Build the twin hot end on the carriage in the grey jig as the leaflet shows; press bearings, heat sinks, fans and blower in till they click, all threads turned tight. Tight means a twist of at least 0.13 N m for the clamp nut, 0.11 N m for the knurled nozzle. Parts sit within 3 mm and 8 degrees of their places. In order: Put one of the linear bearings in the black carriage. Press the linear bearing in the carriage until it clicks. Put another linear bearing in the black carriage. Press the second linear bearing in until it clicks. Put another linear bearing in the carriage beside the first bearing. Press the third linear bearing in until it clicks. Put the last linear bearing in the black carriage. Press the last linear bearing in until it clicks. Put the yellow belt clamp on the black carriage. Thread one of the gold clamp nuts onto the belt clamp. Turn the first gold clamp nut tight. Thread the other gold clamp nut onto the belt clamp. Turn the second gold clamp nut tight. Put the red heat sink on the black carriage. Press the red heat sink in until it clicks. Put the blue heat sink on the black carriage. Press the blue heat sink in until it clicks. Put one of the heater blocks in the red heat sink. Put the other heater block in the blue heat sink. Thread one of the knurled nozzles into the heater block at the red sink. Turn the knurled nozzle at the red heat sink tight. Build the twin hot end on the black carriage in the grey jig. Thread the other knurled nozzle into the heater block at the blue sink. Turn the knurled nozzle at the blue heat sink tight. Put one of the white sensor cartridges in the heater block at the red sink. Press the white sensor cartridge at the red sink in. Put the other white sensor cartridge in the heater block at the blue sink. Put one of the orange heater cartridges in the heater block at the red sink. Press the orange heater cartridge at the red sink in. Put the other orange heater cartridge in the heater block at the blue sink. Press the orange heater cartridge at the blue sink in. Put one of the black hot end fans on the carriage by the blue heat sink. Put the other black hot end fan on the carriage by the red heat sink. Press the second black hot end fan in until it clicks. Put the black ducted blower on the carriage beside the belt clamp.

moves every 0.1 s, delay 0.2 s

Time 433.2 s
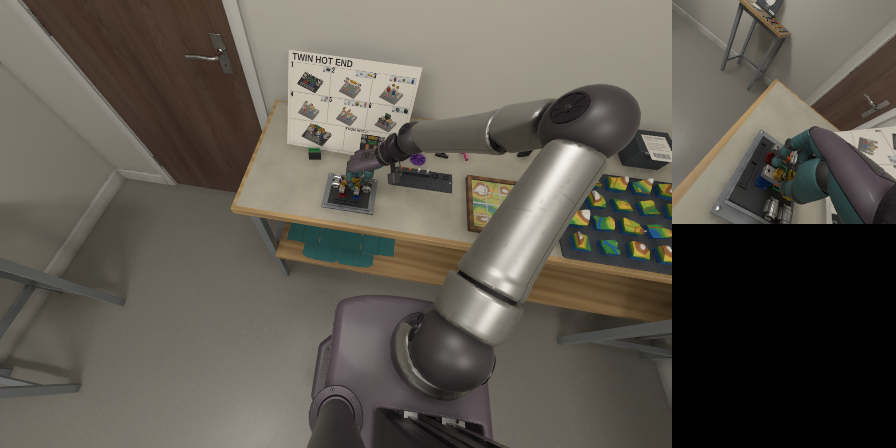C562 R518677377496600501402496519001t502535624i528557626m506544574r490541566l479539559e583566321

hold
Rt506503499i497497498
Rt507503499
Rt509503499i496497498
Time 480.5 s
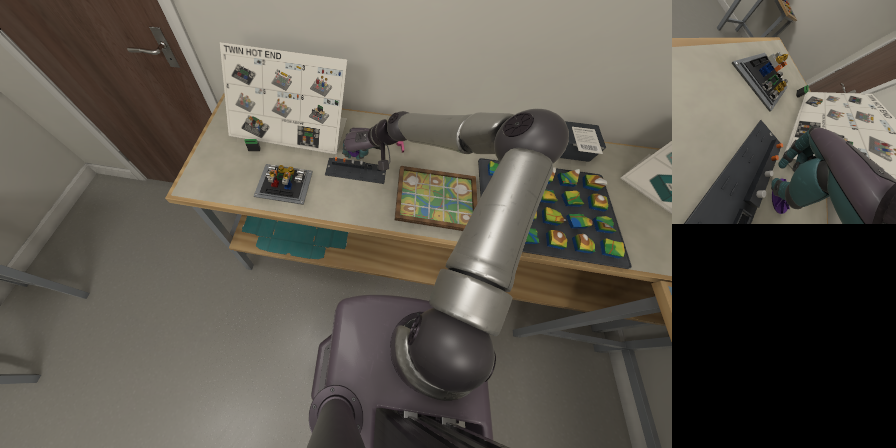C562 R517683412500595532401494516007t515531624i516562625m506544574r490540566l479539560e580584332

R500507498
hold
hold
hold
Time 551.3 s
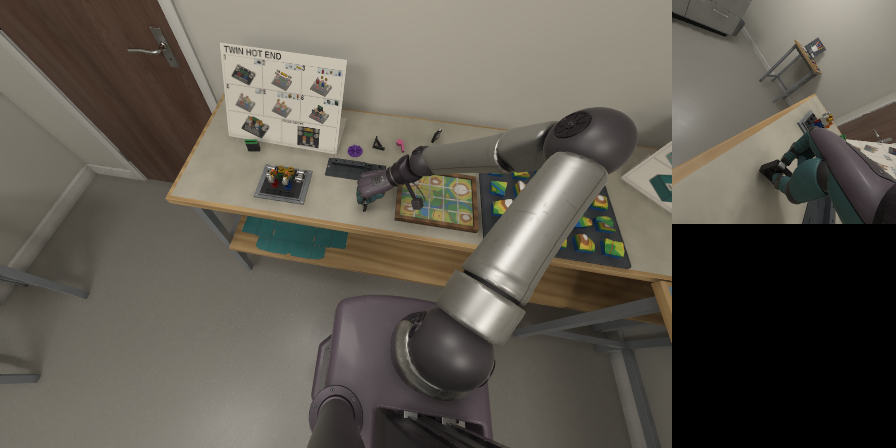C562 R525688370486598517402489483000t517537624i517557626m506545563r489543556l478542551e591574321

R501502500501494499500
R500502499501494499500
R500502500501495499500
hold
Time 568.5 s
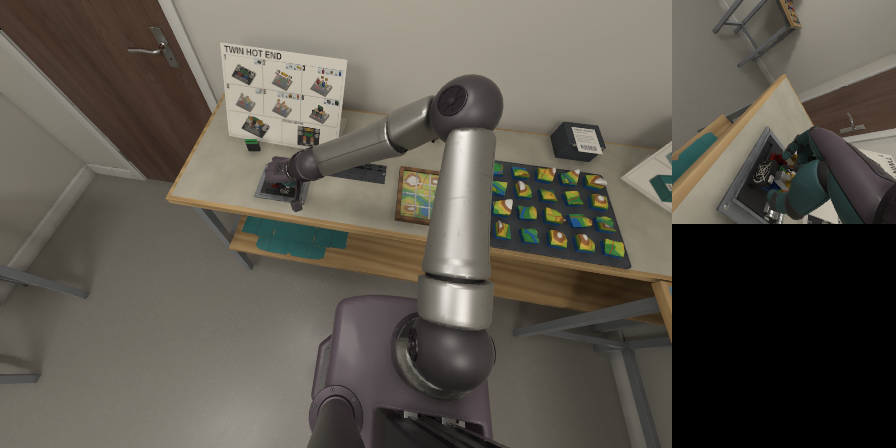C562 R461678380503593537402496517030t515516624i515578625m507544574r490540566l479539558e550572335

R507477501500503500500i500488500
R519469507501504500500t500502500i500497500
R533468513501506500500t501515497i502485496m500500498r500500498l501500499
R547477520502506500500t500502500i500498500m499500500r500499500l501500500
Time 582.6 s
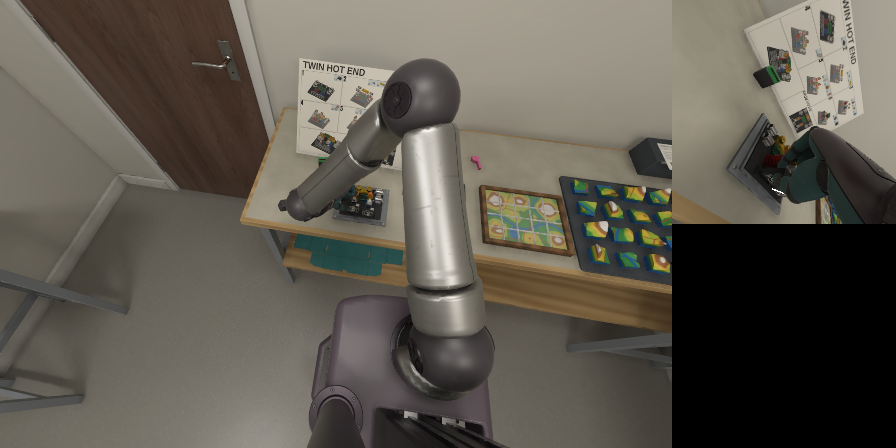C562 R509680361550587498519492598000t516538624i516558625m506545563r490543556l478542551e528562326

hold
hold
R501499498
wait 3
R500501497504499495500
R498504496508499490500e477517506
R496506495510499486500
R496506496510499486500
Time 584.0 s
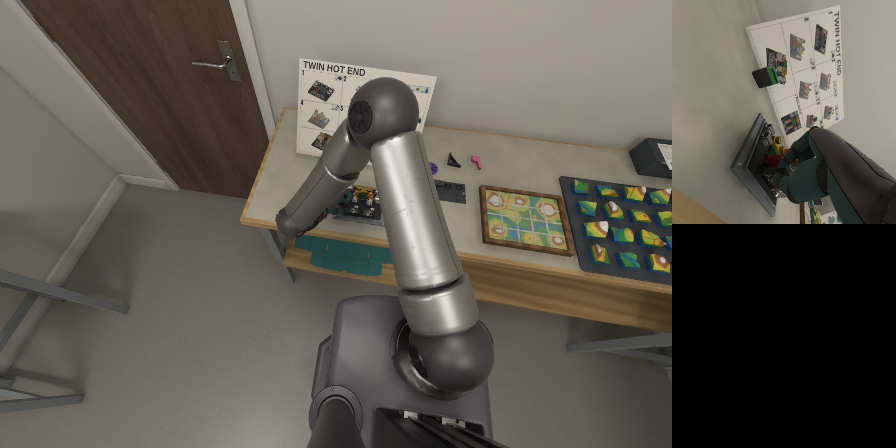C562 R509682360564576508515477596000t516538624i516558625m506545563r490543556l478542551e516570328

R500500497
R500500497497500501500
R500500500492500502500
R501499504487500503500
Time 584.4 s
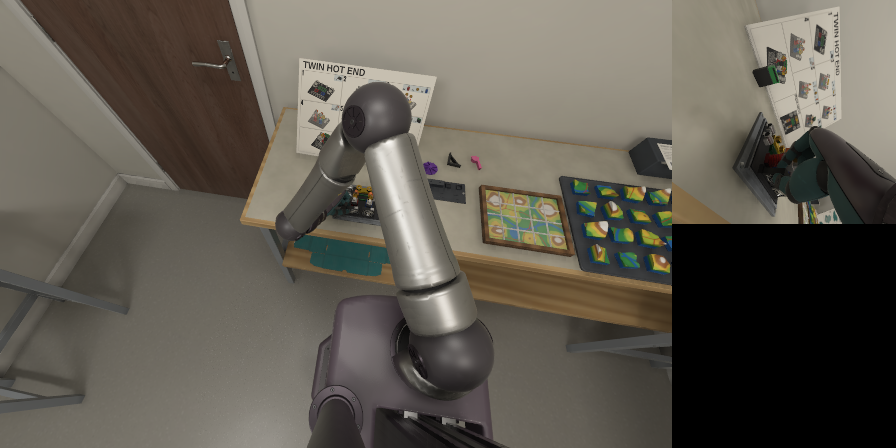C562 R509683360565575509515476596000t516538624i516558625m506545563r490543556l478542551e515571329

R501499504489500502500
R501499502494500502500
hold
hold
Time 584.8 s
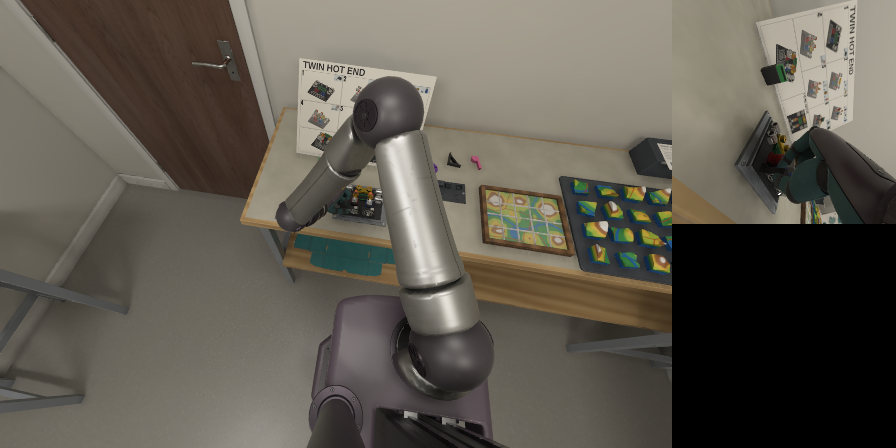C562 R509683360563577501515486598000t516538624i516558625m506545563r490543556l478542551e520569329

hold
R500499500499500500500
R499500501497501500500t500512496
R500500502497501502500
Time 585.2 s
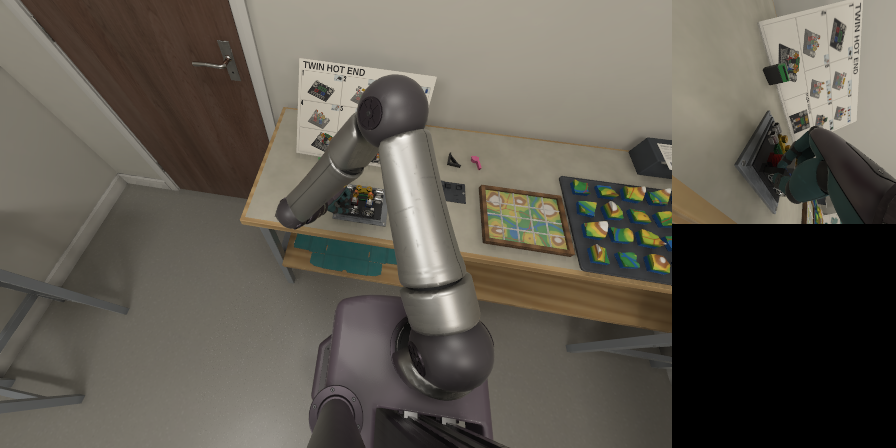C562 R508683360563578498515490598000t516538624i516558625m506545563r490543556l478542551e520569329

R502500500499501505500
R504499499501500508500
R505500498501500510500
R504500499501500508500
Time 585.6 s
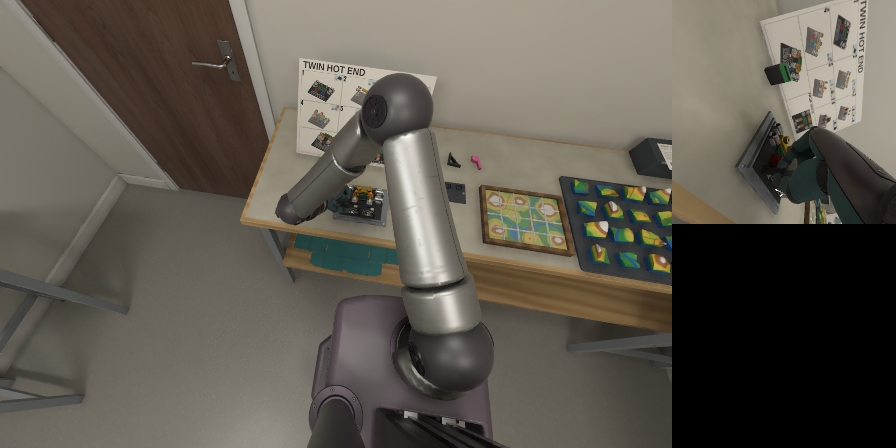C562 R508684361560580496517493598000t516538624i516558625m506545563r490543556l478542551e522568329

R503500499501500505500
hold
hold
hold
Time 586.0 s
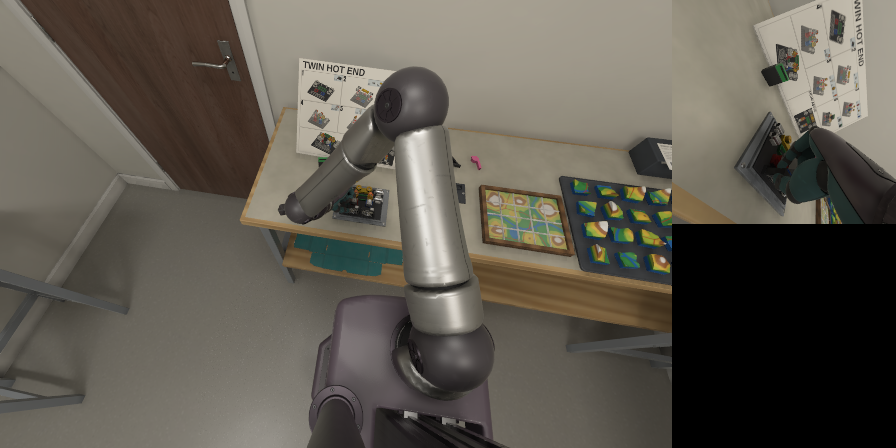C562 R509684361553585497517493598000t515538624i516558625m506545563r490543556l478542551e526566329

Rt501506498i501494498
Rt501500500i500499500
Rt500498500i500502500
Rt500496500i500504500
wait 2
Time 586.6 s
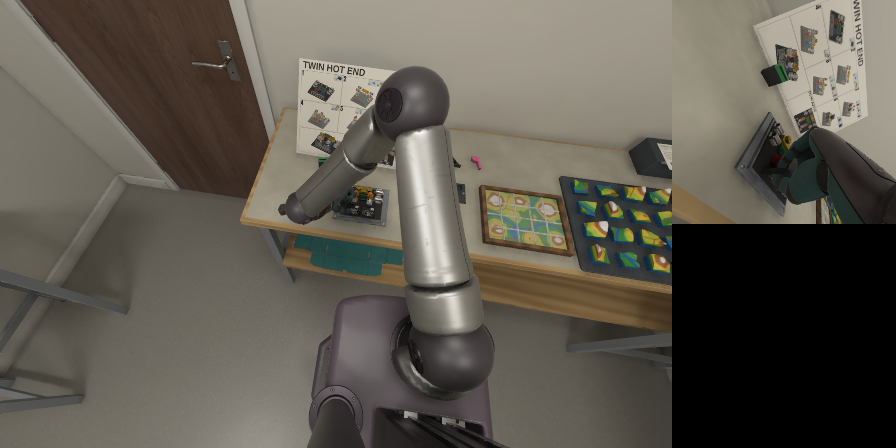C562 R509684361553585497517493598001t515536624i516559625m506545563r490543556l478542551e526566329

R501499499t500497500i499500500m500500502r500499502l500499501
Ri499500500m500497504r500497503l501498505
Rm500500506r500499505l500499503
Ri500501500m500500504r500499503l501498505
Rt500499500m500501507r500500502l500499504
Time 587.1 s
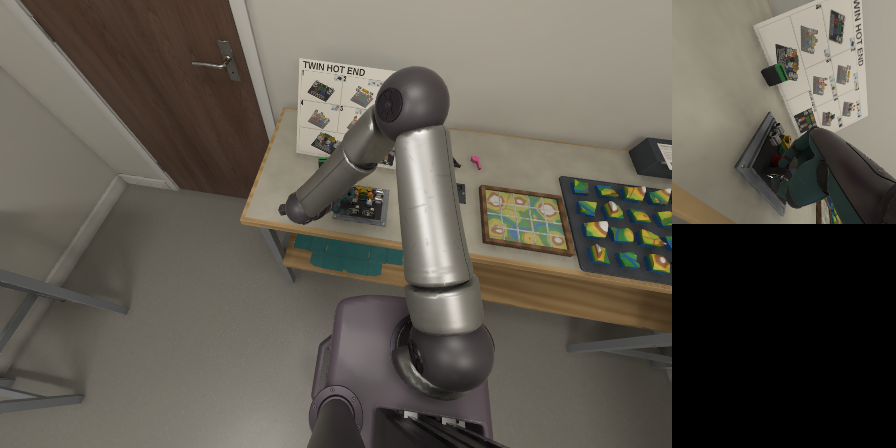C562 R509684361553585497517493598006t515532624i516562625m506545563r490542557l478542552e526566329

Rr500500502
Rm500500505r500500502
Rr500500502l500500502
R499495499i499500500r500500502
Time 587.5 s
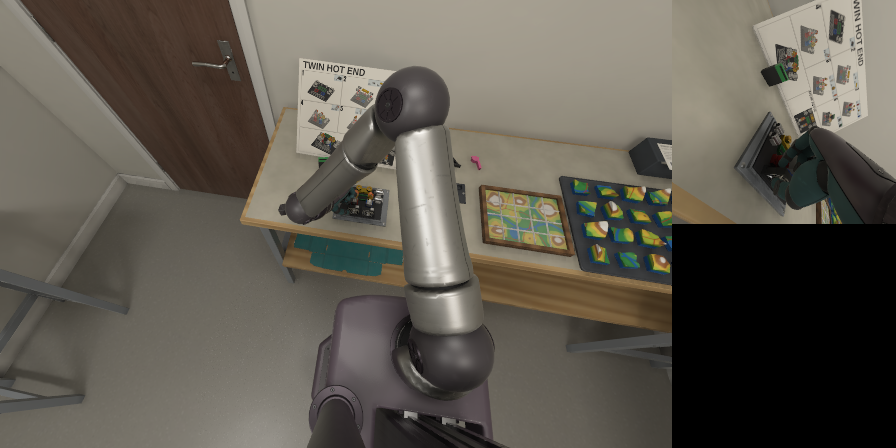C562 R509684361553585497517493598007t515531624i516563625m507544572r490541561l478539558e526566329

R497488499r500500502l501500501
R497484495503495501500r500500502
R500486488506489502500
R506491483510484502500r500499501
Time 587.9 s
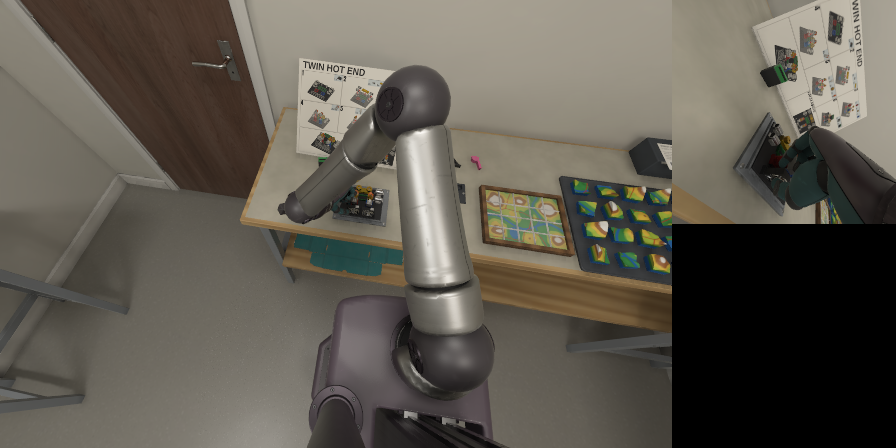C562 R509683361553585497517493598008t515531624i515563625m507544574r490541564l478539560e527565328

R512497482511481503500r500499501
R515501485510482503500
R514504489508486503500
R510506493505491502500
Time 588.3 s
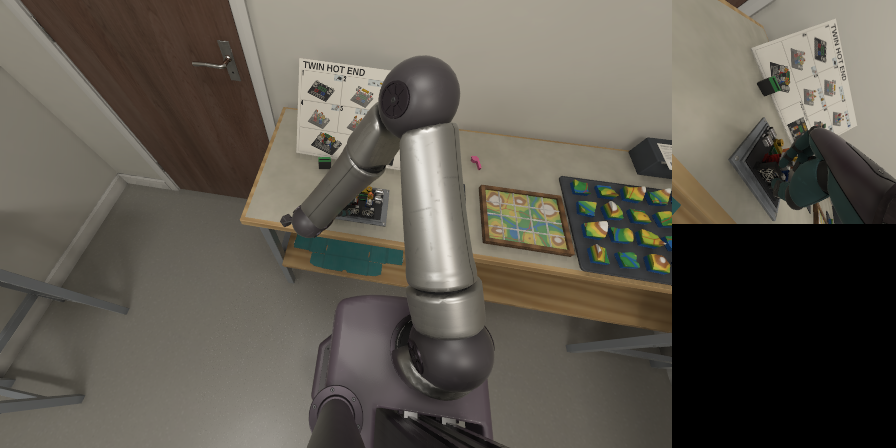C562 R509679358550586511504485599008t515531624i515563625m507544574r490540565l479539560e527559325

R506508496
R503508497
R502510497i500499500
R502511498
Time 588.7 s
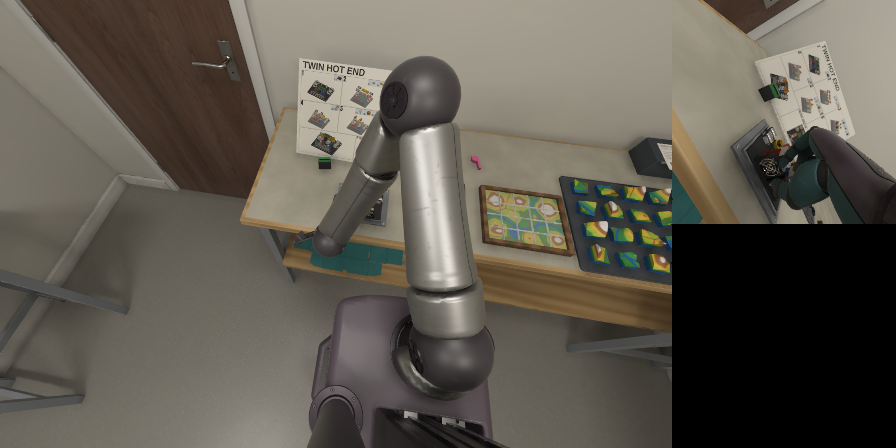C562 R513681355544585527488475596008t515531624i515564625m507544574r490540566l479539560e527560326

Ri501497500
hold
Ri501496500
Ri501495499
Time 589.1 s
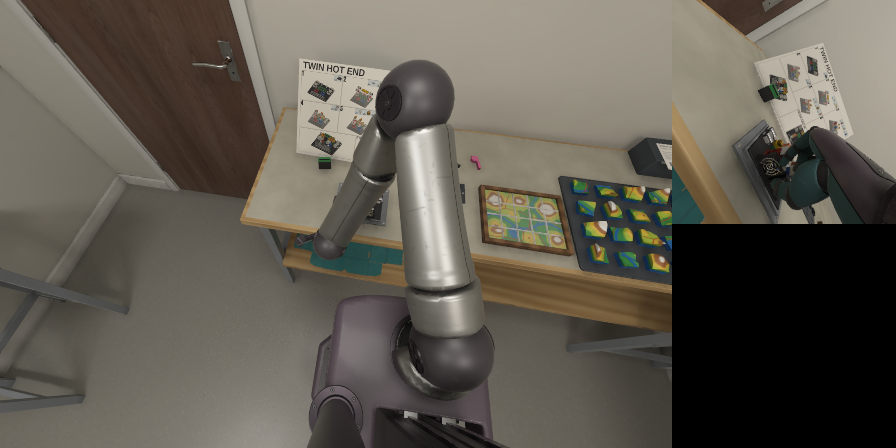C562 R513681356544585529487473596009t515531624i515566626m507544574r490540566l479539560e526562327

hold
R502507500i501494499
R502501500
R502495500
R502488500i501493499
R502482500
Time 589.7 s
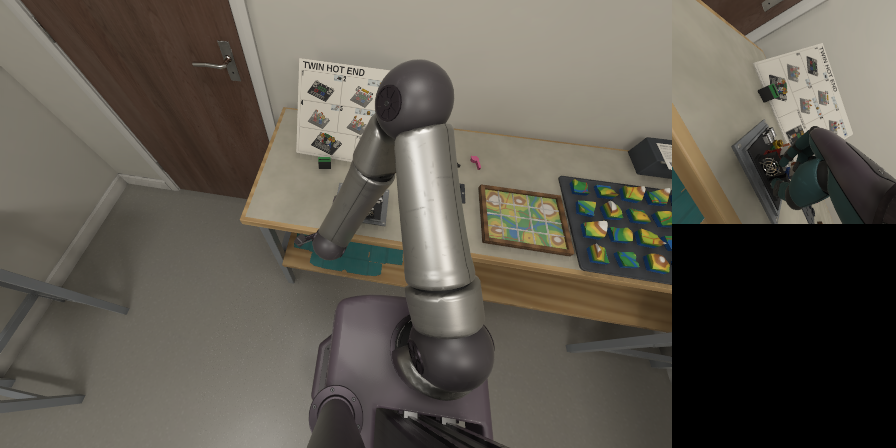C562 R513681356544585529488474596009t515531624i515565626m507544574r490540566l479539560e526562327

R501478499i500501500e511481487
R501482499i500504500
R501489499
hold
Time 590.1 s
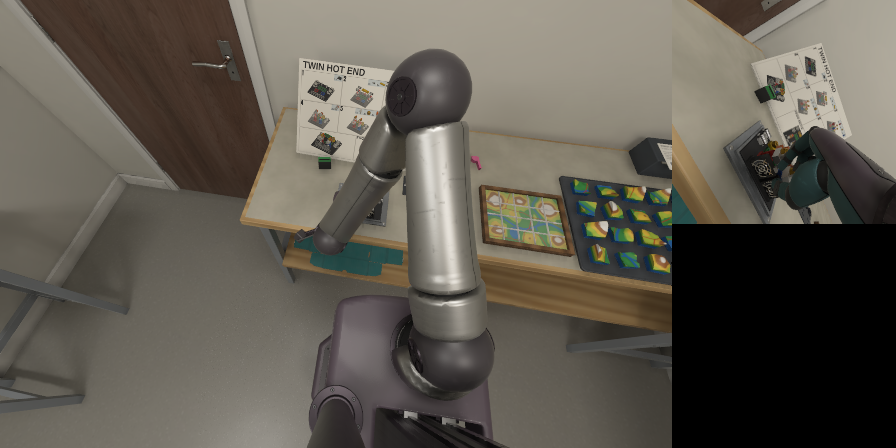C562 R513677355544585527488476596006t515531624i516558625m507544574r490540566l479539560e529556322

hold
hold
R499491503499494502500t500493500i499508500
R498483508498488504500t500481500i499519500
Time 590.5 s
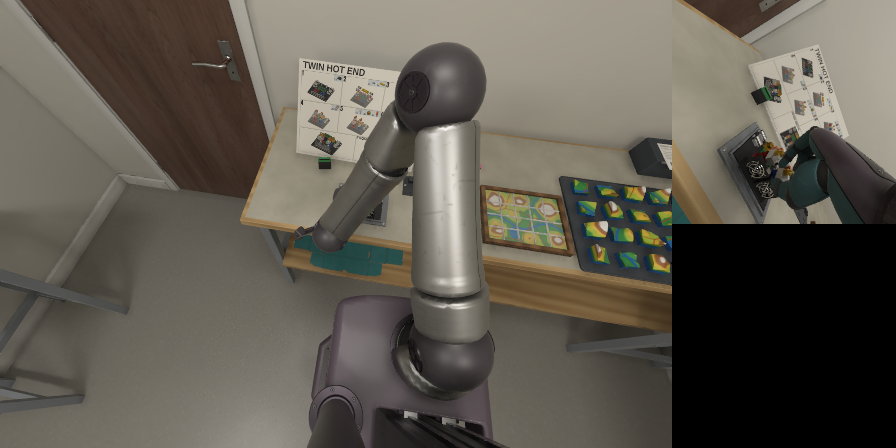C562 R513673355544585527488476596008t515531624i516562625m507544574r490540566l479539560e530554320

R496481515497483506500
R494485521496480506500i500512500
R491490526495479506500
R490493528495478506500
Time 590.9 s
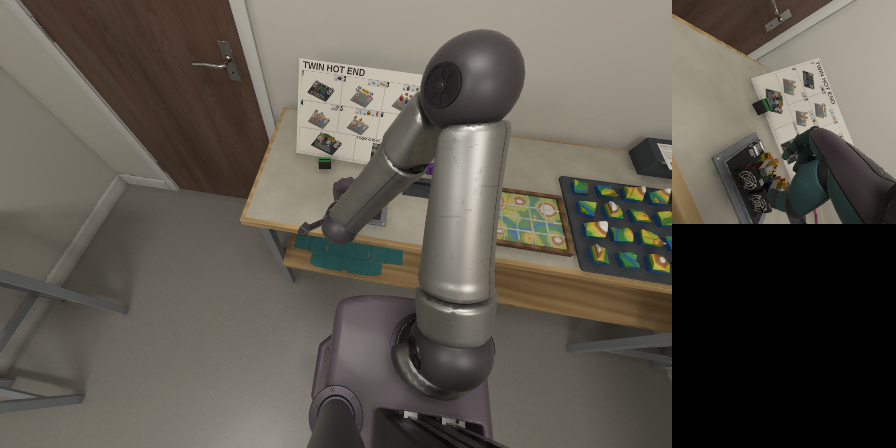C562 R512669359536588531475478594032t515514624i515579625m507544574r490540566l479539560e536548316

R490496528495478505500
R491498528494478505500
R491499529494478505500
R491499529494478504500
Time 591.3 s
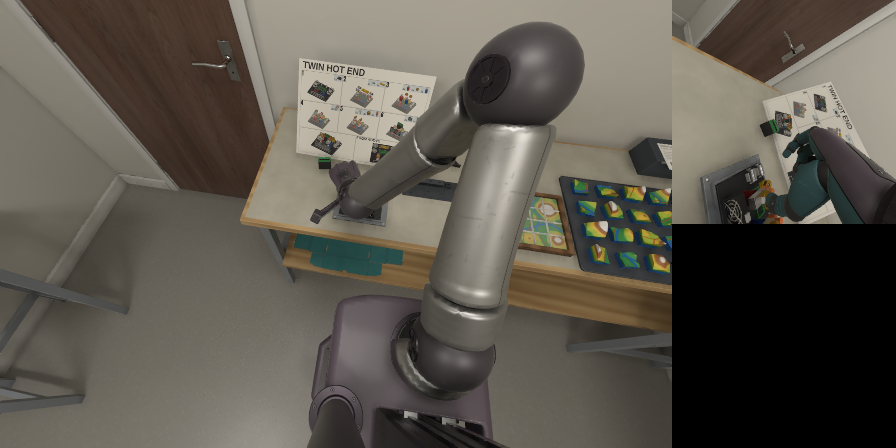C562 R507667370522592533452481585036t515512624i515581625m507544574r490540566l479539560e546544312

R491499529494479504500
R490499529493479503500
R490499530493479503500
R490499530493478503500
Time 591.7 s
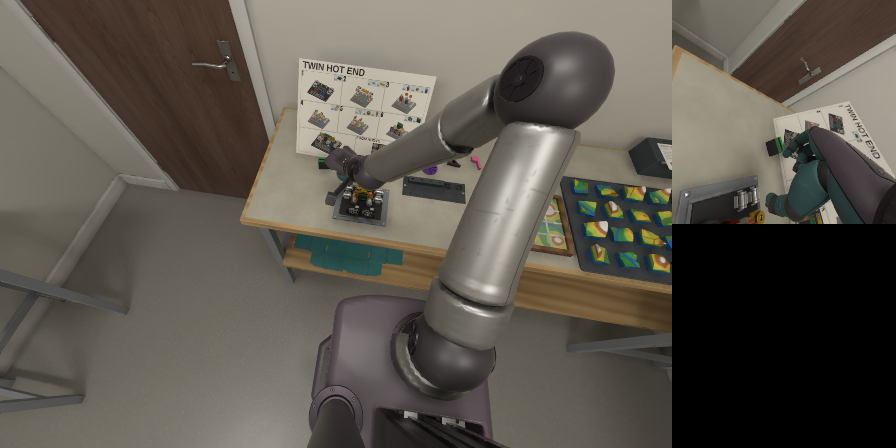C562 R503667379511595530433485573036t515512624i515581625m507544574r490540566l479539560e556548314

R490500530493478502500
R490500530493479502500
R489500530492479501500e510537524
R489501529492479501500e501538525
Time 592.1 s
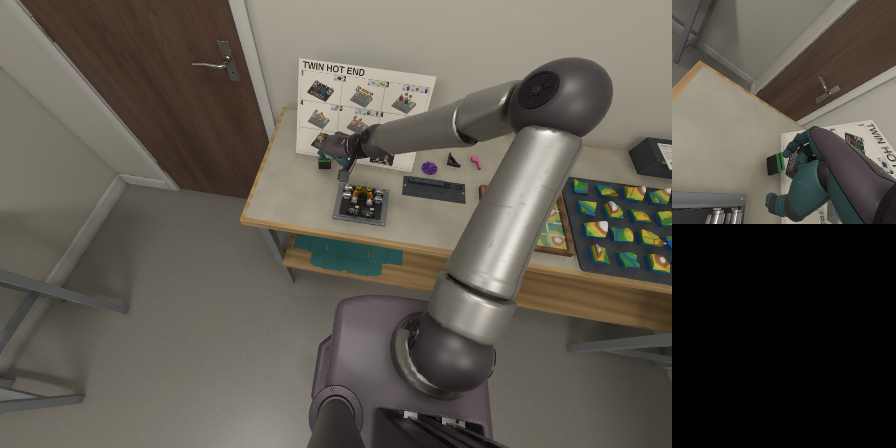C562 R498667391500598521415489551036t515512624i515581625m507544574r490540566l479539560e567558320

R488502529493478500500e492539527
R489505528493478499500e485543528
R489509527493479499500
R490514524493479498500
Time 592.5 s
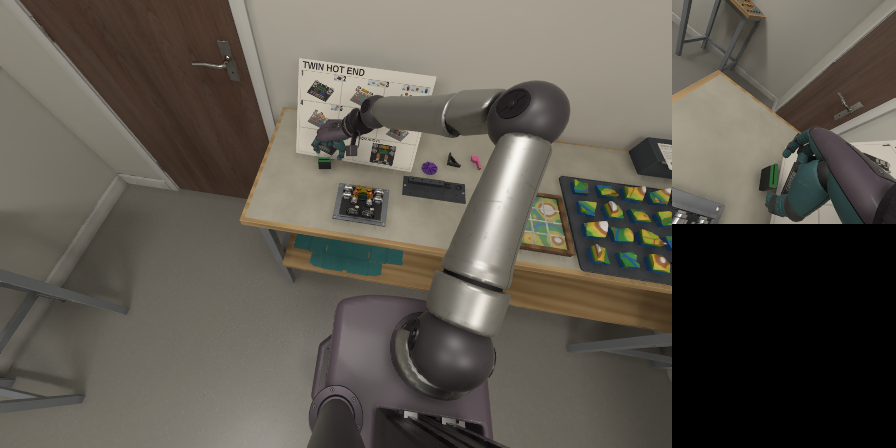C562 R495668400496599512405492531036t515512624i515581625m507544574r490540566l479539560e569571329

R493519517494482498500
R496521509495486498500
R500515503497492499500
hold
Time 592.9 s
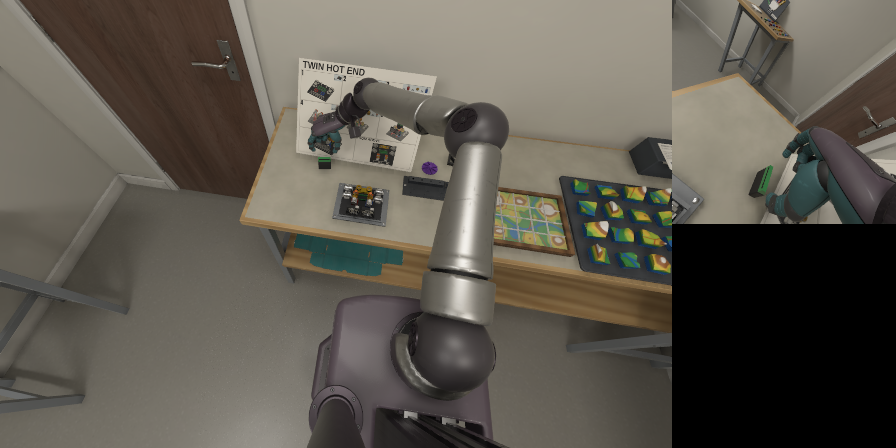C562 R491674409496600502400496504036t515512624i515581625m507544574r490540566l479539560e560587338

hold
hold
R500499499
R500501499
R500507499
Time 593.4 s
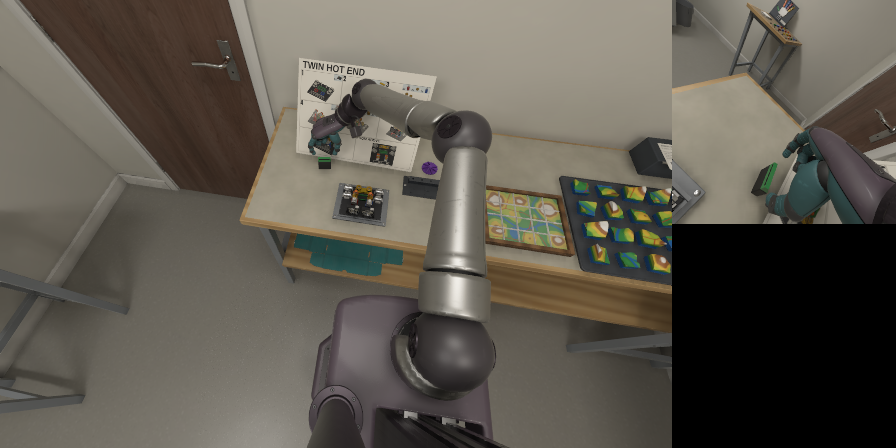C562 R491677410497600500400497499036t515512624i515581625m507544574r490540566l479539560e557593340

R501514499501501500500
R501519499
R500521499
R500519499
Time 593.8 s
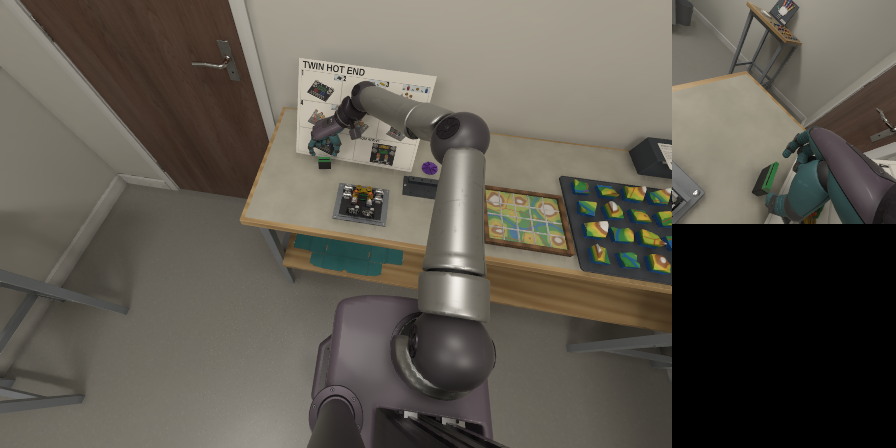C562 R490679410497600500400497499036t515512624i515581625m507544574r490540566l479539560e556594341

R500515499
R501509499
hold
hold
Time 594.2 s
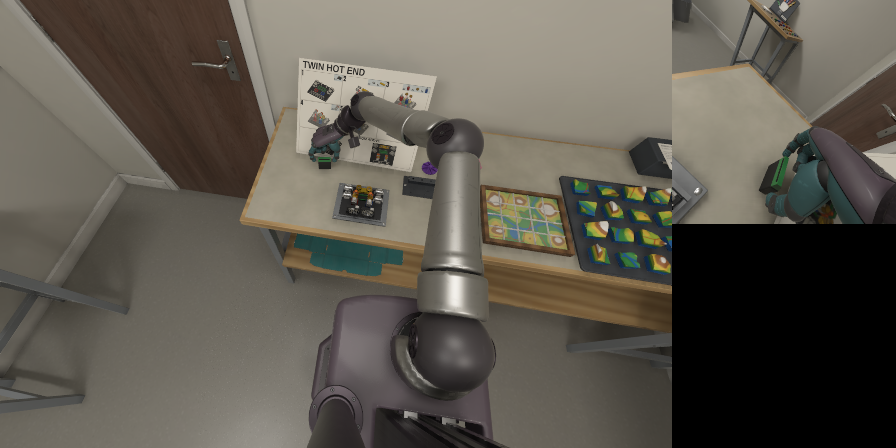C562 R490686410497600500400497500036t515512624i515581625m507544574r490540566l479539560e556599342

hold
Rt500507500i500495500
hold
Ri500495500
Rt500504500i500496500
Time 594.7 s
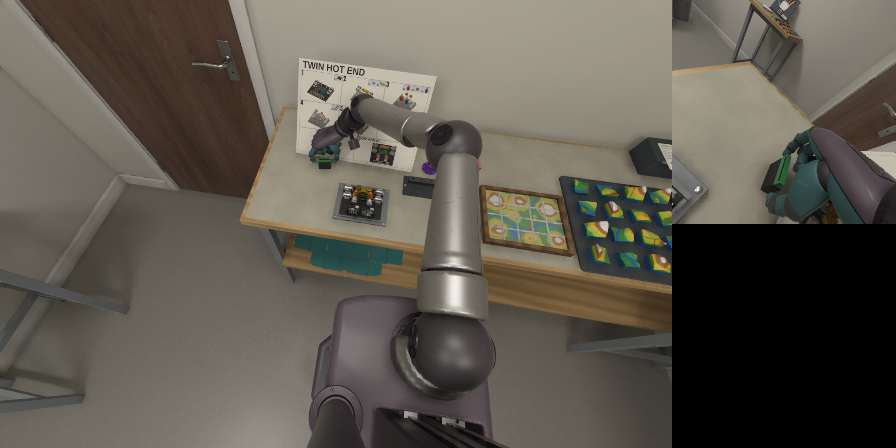C562 R490687410497600500400497500036t515512624i515581625m507544574r490540566l479539560e556600342

Rt500503500i500496500
Rt500503500i500496500
hold
Rt501511498i501490498m500500498r500501498l500500498
Rt501519496i502483496m500500497r500500497
Rt501519496i502482496m500500497l501500497
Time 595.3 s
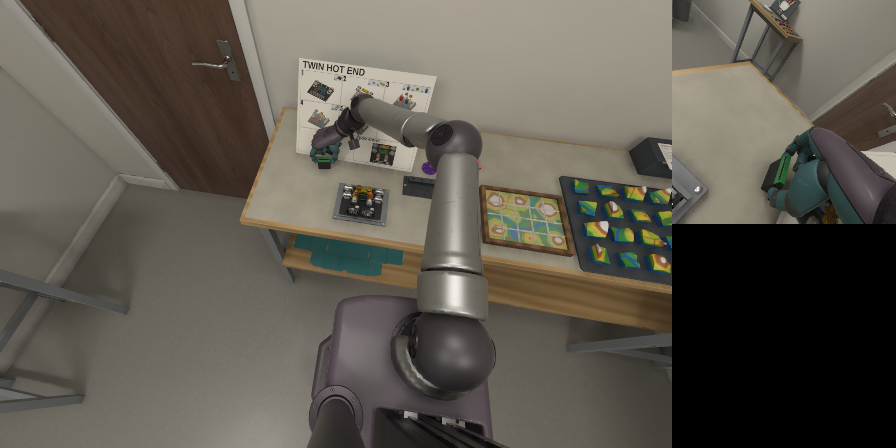C562 R490687410497600500400497500026t515518624i515575625m507544574r490540566l479539560e556600342

Rt501520496i502481496m500500497r500500497
Rm500500497r500500497l501500498
Rm500500497l500500498
Rm500500497r500500497l500500498
hold
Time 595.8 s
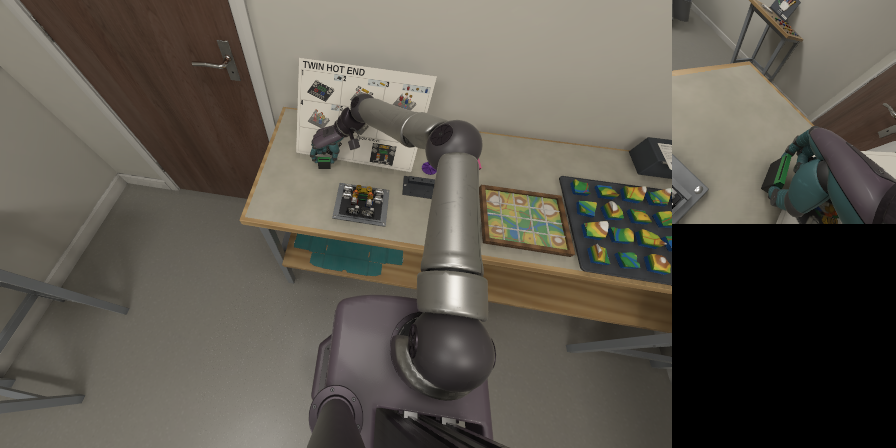C562 R490687410497600500400497500024t515520624i515574625m507544569r490540562l479539556e556600342

Rm500500497r500500497l500500498
R501497498
R504488495500501500500m500500497r499501498l500501498
R509478490500502500500
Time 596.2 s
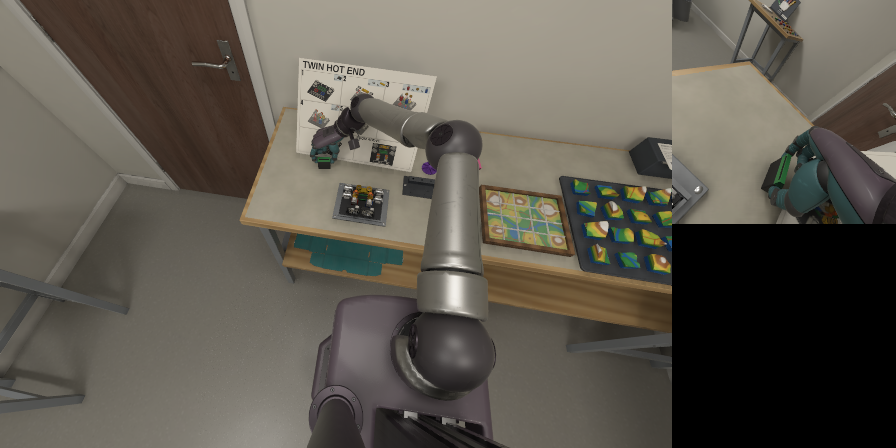C562 R490687410497600500400497500024t515520624i515574625m507544566r491540559l479540554e556600342

R520472479500504500500
R531473467500505501500m500501499r500501499l500501499
R540477458500506501500
R544482453500506500500
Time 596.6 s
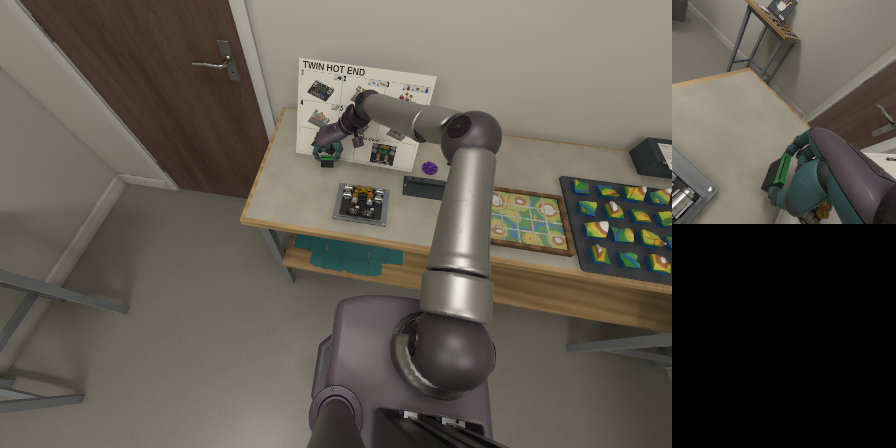C562 R493681407497600500400497502024t515520624i515574625m507544563r490541557l479541552e561592339

R545486451500506500500r500502499l500501499
R545490451500506500500
R543498453500506500500
R537508457500506500500
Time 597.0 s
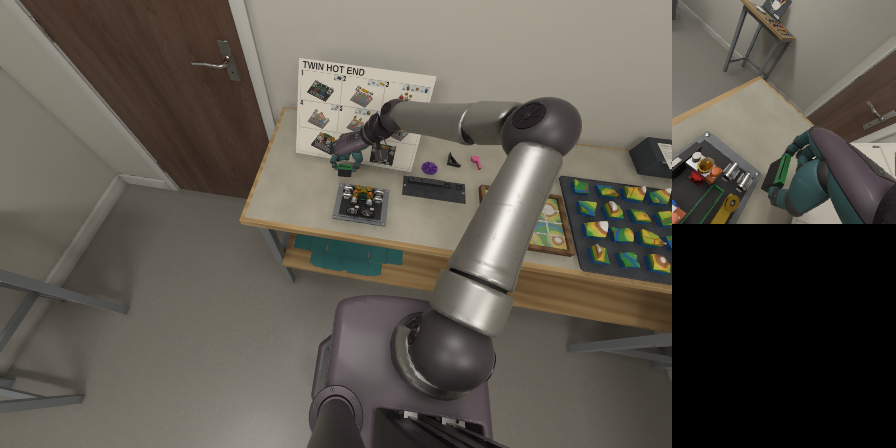C562 R510674389497600501401497511024t515520624i515574625m507545563r490542556l478542551e577577328

R525517469
R512521481500503500500
R503516492
R501508497
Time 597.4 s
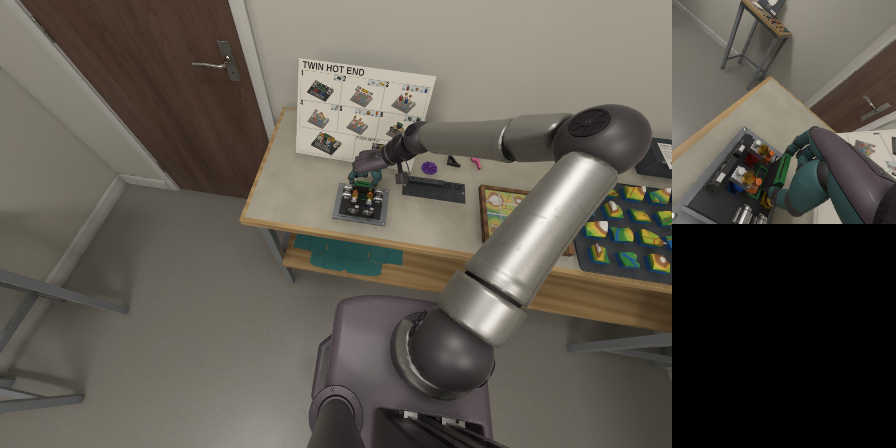C562 R521676377497600502401496517024t515520624i515574625m507545563r490543556l478542551e590571318

hold
hold
hold
R500500500499499499500
R500501500
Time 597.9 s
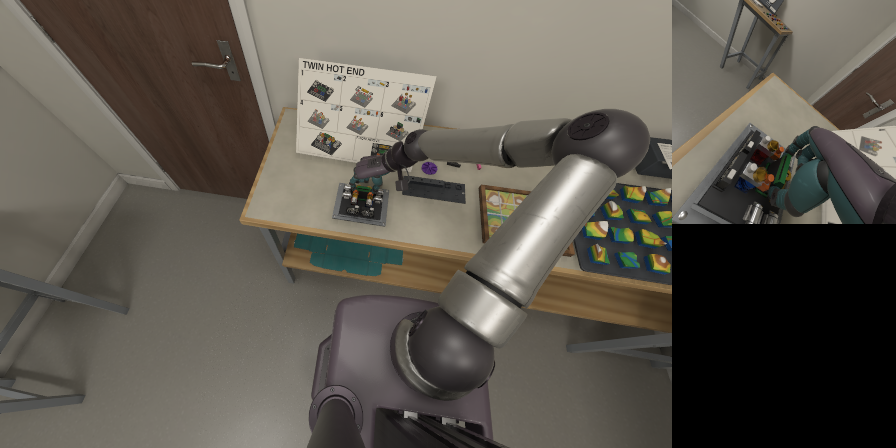C562 R522680375497600502402497518024t515520624i515574625m507545563r490543556l478542551e591573318

R500502500
R500503499
R500503499
R500504499
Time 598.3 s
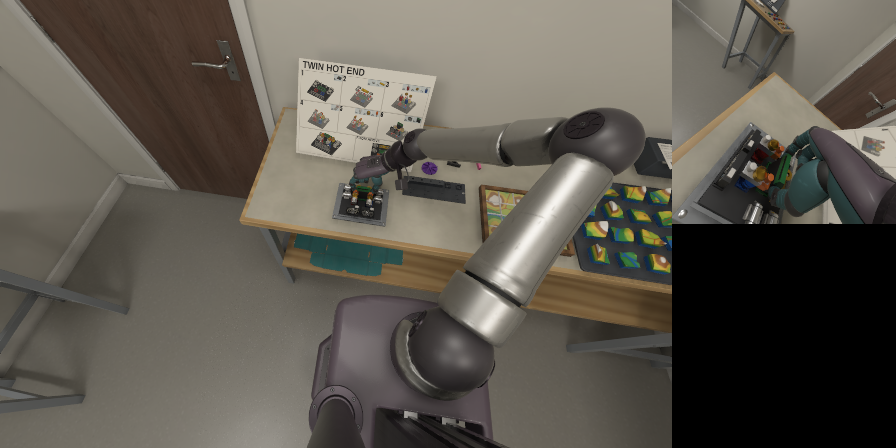C562 R522681375498600501402498517024t515520624i515574625m507545563r490543556l478542551e590573318

R500504499
R500504499
hold
hold
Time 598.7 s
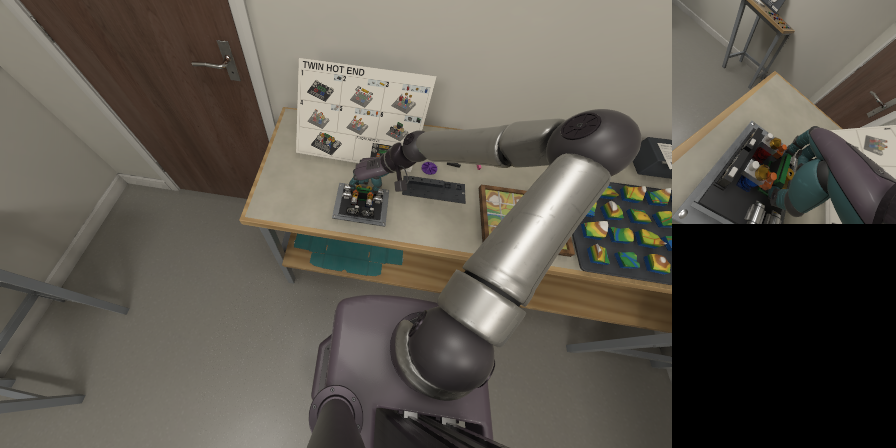C562 R522683375498600501402498517024t515520624i515574625m507545563r490543556l478542551e590574319

R501500499t502525494i503476494
Rt504539486i506463486m500500501r500500501l501499501
R501499499t505545481i507457481
R501499499t505546480i508455480
R501502499m500500499r499500499
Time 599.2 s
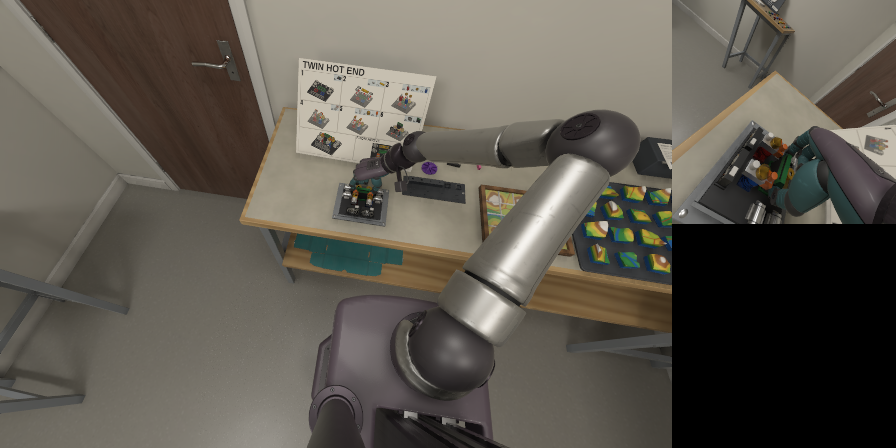C562 R522683375498600501402498517023t515521624i514573625m507545563r490543556l478542551e590575319

R501505498i508454479l500501499
R501507497
R501509497
R500510498
